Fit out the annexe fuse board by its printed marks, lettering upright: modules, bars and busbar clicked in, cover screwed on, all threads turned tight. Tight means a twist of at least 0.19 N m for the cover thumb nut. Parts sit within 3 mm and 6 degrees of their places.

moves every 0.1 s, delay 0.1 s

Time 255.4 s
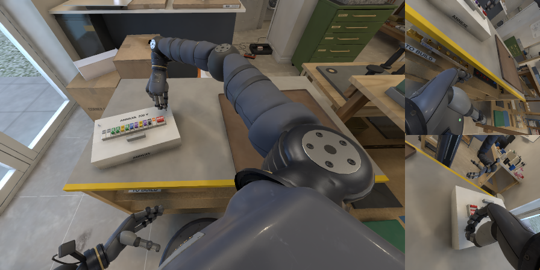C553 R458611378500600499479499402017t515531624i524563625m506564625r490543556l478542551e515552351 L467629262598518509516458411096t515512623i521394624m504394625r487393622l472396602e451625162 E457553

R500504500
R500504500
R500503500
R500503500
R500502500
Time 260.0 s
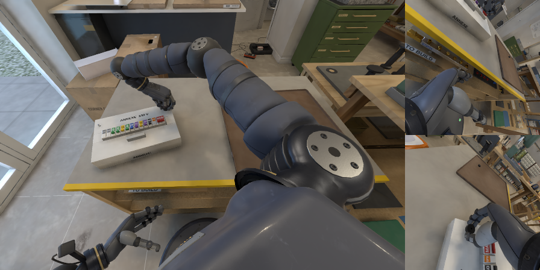C553 R458615377501600500600499506019t516529625i524562625m506564625r490543556l478542551e502546346 L467629262598518509516458411096t515512623i521394624m504394625r487393622l472396602e451625161 E457553

R502500499500494500500t499498499i500504500m500504500
R501501500500475500500t499498499i500505500m500505500
R500500501499455500500t499496500i500506500m500504500r500498504l500499504e523482508
R500499501499446500500t499496500m500503500r500499503l500499503
R500499500500444500500t499497500r500498506l501498506e536480509
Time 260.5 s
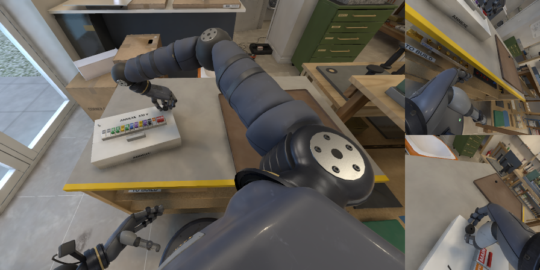C553 R458614377501600500580500560031t515524624i524570625m506570625r490542559l478541554e511539349 L467629262598518509516458411096t515512623i521394624m504394625r487393622l472396602e451625162 E457553

R500499500500444500500t500499500r500500504l500499503
R499500500499445500500r500500504l500500503e543487507
R499500499499445500500r500500502l500500502
R499500499499445500500r500500502e554507506
R500500499499445501500r500500502l501500501
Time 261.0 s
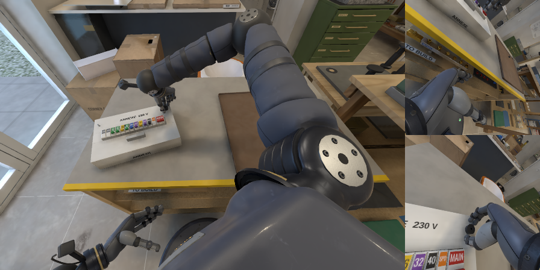C553 R458614377501600499487501599033t515523624i524570625m506571625r490541564l478539558e536535353 L467629262598518509516458410096t515512623i521394624m504394625r487393622l472396602e451625162 E457553

R501501500500446501500l501500501e546505499
R500500500500454501500r500499501
R499499500499462500500r500499501
R500500500499466500500
R500500501500468500500
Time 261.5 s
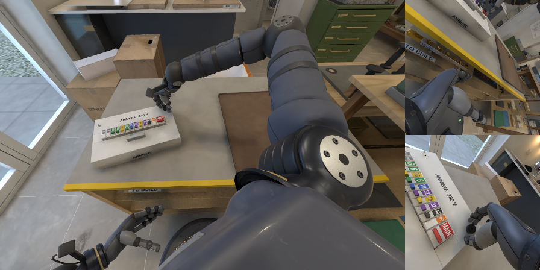C553 R458615377501600499417501556033t515523624i524570625m506571625r490540566l479539559e552537352 L467629262598518509516458411096t515512623i521394624m504394625r487393622l472396602e451625162 E457553

R500500501500470501500
R500500501500471501500e507519501
R500500500500471500500e505531502
R500500500500468500500e500535502 Le501501500
R500500500500464500500e492536501
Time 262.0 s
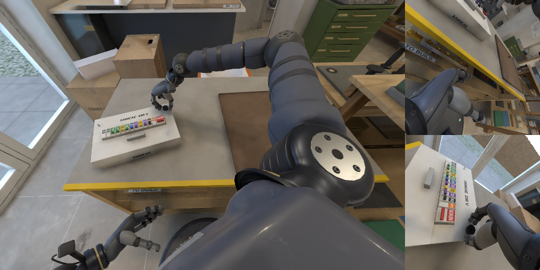C553 R457614377500600500400500503033t515523624i524570625m506571625r490540566l479539559e554548353 L467628262598518509516458411096t515512623i521394624m504394625r487393622l472396602e451625162 E457553

R500500499500461500500t500504500i500496500m500497500e482532502
R501501500500456500500t500505500i500495500m500495500
R500500500500450500500t500505500i500495500m500495500
R499499500500446500500t500505500i500494500m500495500
R500500499500445499500t500504500i500495500m500495500
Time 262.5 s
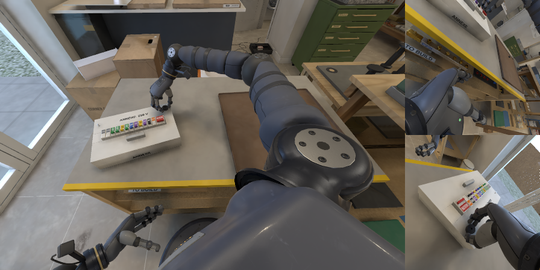C553 R458614377500600500434500425022t516528625i524564626m506565625r490540566l479539559e535559353 L467628262598518509516458411096t515512623i521394624m504394625r487393622l472396602e451625162 E457553

R500499499500463499500t499499500i500494500m500495500
R499499499500485500500i500494500m501500500
R499499500i500494500m500501500
Rt499510498i499498499m500497499
R499500501501500499500t500517496i498496498m499493498r500500497l500500498
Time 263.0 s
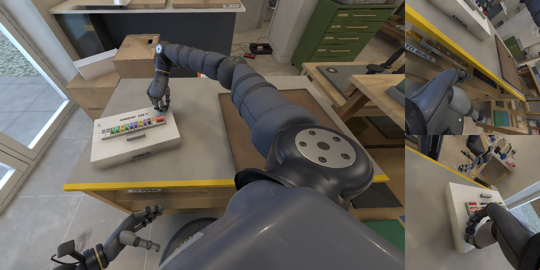C553 R457614376500600499462499407020t516526625i524559626m507562625r490540566l479539559e523559352 L467628262598518509516458411096t515512623i521394624m504394625r487393622l472396602e450625162 E457553

Rt500515497m500494498
Ri499494498r500500497l501500497
Rt500515496i499493497m500494498r500500497
R499499500501502500500t500517495i499492497m499493497r500500497l501501498
R498500501501519500500t500519494m499492497r500500497l500500498
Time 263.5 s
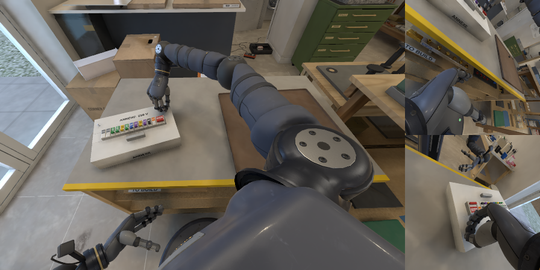C553 R458614377500600500461500408017t517528625i524559625m506561625r490540561l479540556e523559352 L467628262598518509516458411096t515512623i521394624m504394625r487393622l472396602e451625162 E457553

R498500501501542500500i498492497r500500497l500500498e549499505
R498499501501553500500l500500498
R498499501501555501500i498491497r500501497l500501498e554493500
R498499501501550501500e546486497
R498499501501543502500
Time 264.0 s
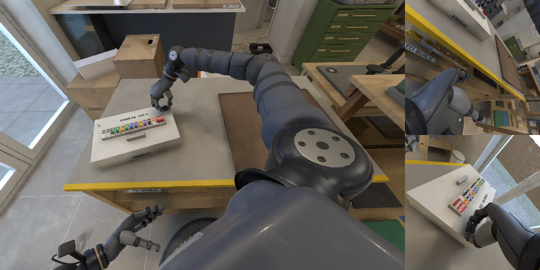C553 R457615377502600500404502471016t516529625i524559625m506561625r490541557l479541552e549557353 L467629262598518509516458411096t515512623i521394624m504394625r487393622l472396602e451625162 E457553

R498499501501539502500r499501499l500501499
R499499502501536501500e514487498
R499499502501534501500
R499499501501534501500r500502499e503488500
R500499501500534500500
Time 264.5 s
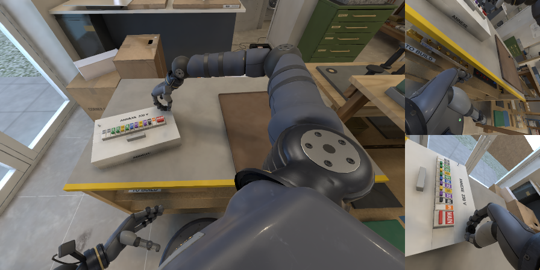C553 R457615377500600500405500532016t516528625i524559625m506561625r490542556l478542551e556552352 L467629262598518509516458410096t515512623i521394624m504394625r487393622l472396602e451625162 E457553

R500499502500536500500
R500499502500539500500e486498503
R500498501501543500500
R500499501501550500500
R500499501500555501500e458501504
